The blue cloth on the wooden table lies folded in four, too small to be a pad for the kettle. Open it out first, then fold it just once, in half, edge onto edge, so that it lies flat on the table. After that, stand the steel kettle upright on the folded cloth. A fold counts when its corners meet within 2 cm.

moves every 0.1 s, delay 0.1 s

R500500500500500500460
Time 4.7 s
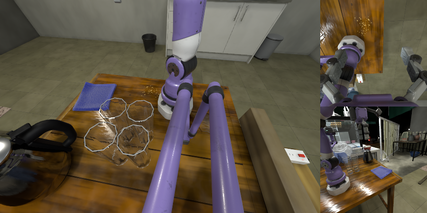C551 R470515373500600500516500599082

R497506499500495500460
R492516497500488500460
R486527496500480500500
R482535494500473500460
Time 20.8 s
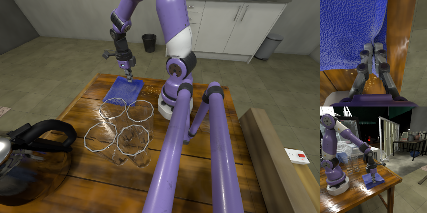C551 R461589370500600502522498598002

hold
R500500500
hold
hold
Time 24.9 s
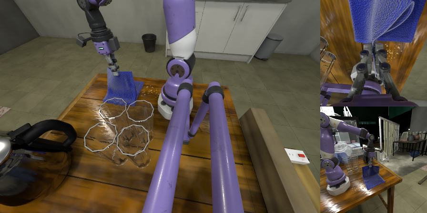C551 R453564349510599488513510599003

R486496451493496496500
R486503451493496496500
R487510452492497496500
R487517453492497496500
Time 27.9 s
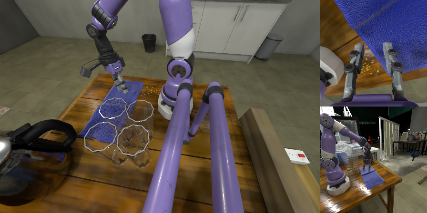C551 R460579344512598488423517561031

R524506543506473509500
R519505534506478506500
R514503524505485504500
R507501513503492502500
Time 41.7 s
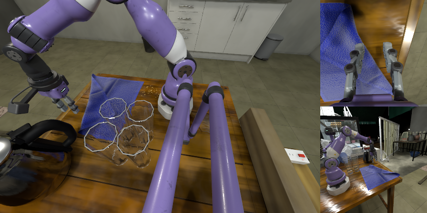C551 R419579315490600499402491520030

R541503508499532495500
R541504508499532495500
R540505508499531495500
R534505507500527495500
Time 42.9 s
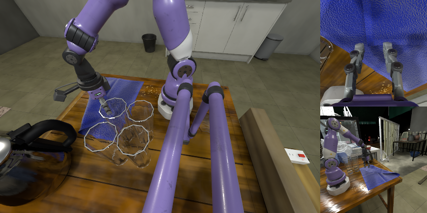C551 R446585320500600500442500581030

R496518497499500500500
R498513499
R499509500500500500492
R499504501
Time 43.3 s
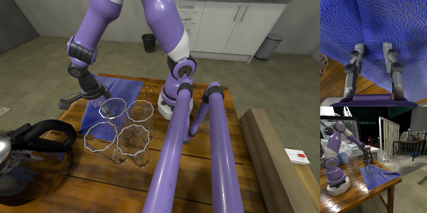C551 R444593319500600499442501581030

R498501503500500500490
R497502504
R497501504
R498501504500500500490
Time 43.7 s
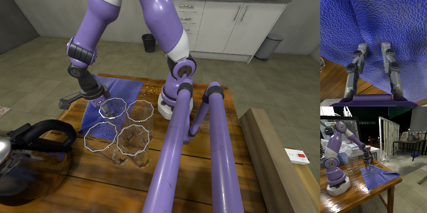C551 R443593320500600500442500582021

R498502505500500500490
R498501503500500500492
R499500502500500500495
R499495503
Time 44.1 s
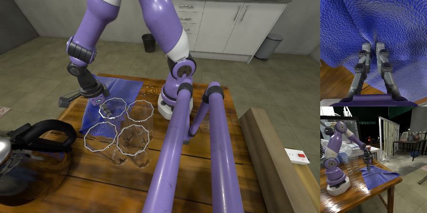C551 R442593322500600499442500581006

R497489504
R496487505
R497487505
R498492503
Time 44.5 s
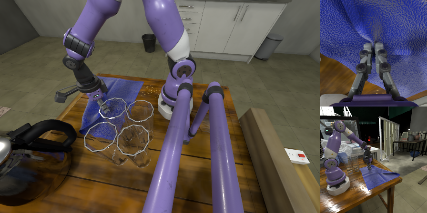C551 R441588324500600499442500581004

hold
hold
hold
R497488499500504500500
R492476498499509501500
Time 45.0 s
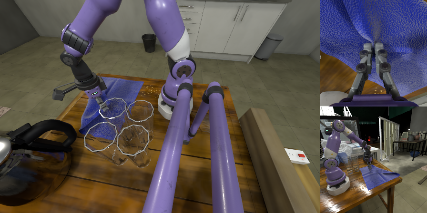C551 R441587324500600499442500581004

R485468496499512502500
R477466494499515502500
R469470491498516502500
R463478490498515502500
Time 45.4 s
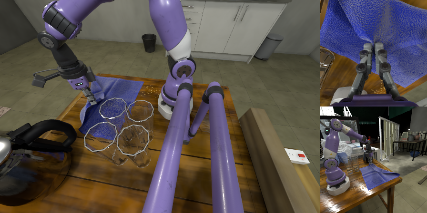C551 R434574322497600499457500590004

R459487489499515502500
R457495488499515503500
R456505487498515503500
R457513488498514503500
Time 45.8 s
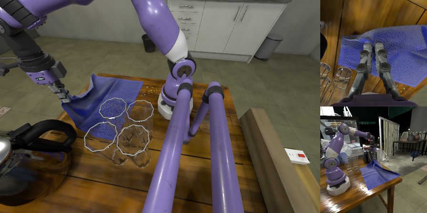C551 R417567318494600498479501598004

R461520489498514503500
R464527490499515503500
R470534492499515503500
R476537493498514504500
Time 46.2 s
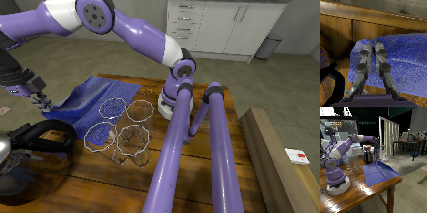C551 R399576313491600497501503600004

R484534495498512503500
R491527498499510502526
R495515499500506502500
hold
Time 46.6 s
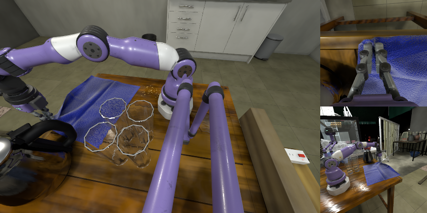C551 R392590311487599498520505598004

hold
hold
hold
hold
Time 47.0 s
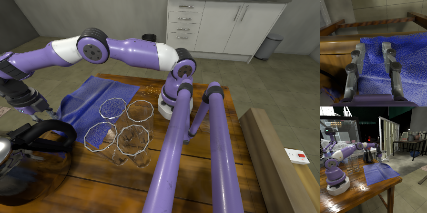C551 R392591311486599498521505598030

hold
hold
R502488501
R506475502500498500500
R518475508501491499500
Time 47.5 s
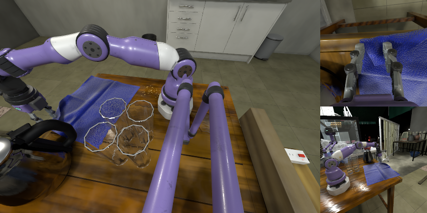C551 R392587311486599498521505598030

R531481514502483498500
R541488519503476498500
R547493522504471497500
R549496523504470497500
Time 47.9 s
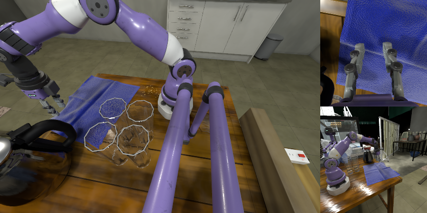C551 R407580318488599497492502600030

R550498523504470497500
R550500523503469496500
R550501523503469496500
R550503524503470497500
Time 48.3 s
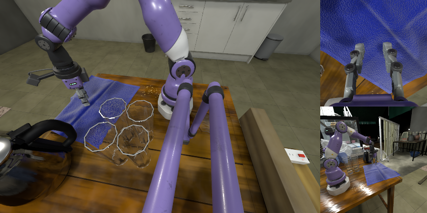C551 R429579328493600498448498585030

R550505524502470496500
R549505523502470496500
R546505522502471497500
R538505518502476497500
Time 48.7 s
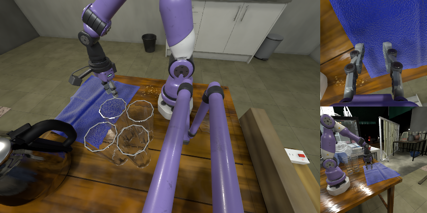C551 R451581338497600498415498553030

R527504513502483497500
R514502507501491498500
hold
hold
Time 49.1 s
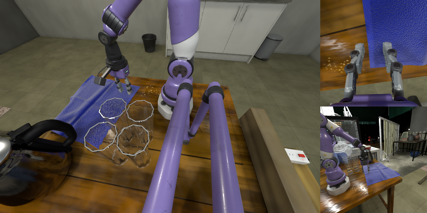C551 R461582343499600499406500534030

R500500500
hold
hold
hold
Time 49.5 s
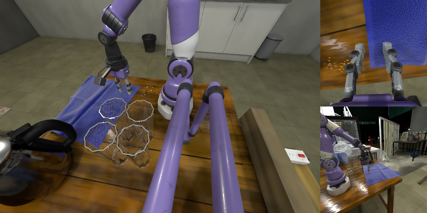C551 R461582343500600499406500534030

hold
R499512495501500501500
R498524490501500502500
R498523490501499502500
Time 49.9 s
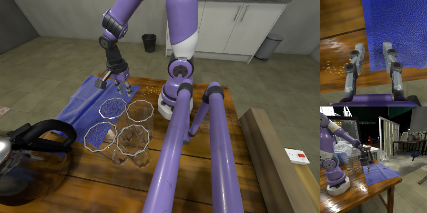C551 R460586341499600500406499534030

R499517493
R500513496500500501500
R500509498500500501492
R498504500
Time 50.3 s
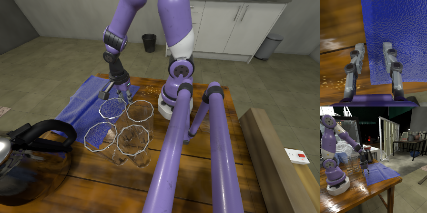C551 R460593338497600501406497534030

R496501501500500500483
R495501502
R495501502500500500470
R495501502
